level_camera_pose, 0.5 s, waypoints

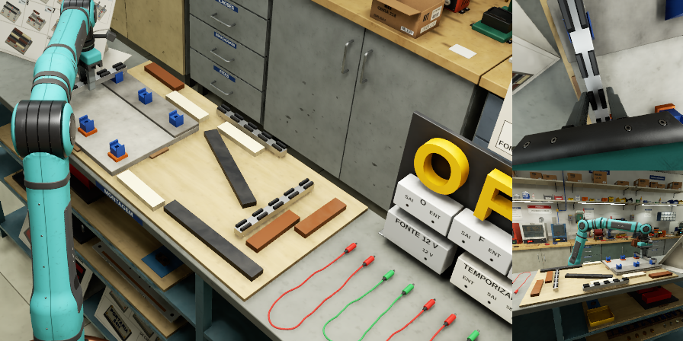R -427 1183 1701, 0 100 0, 70 0 -71, 32. Camera 2119, 3 66 75, 100 -5 0
R393796675500600500570500429032

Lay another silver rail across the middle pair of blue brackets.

R394784675500600500569500427032
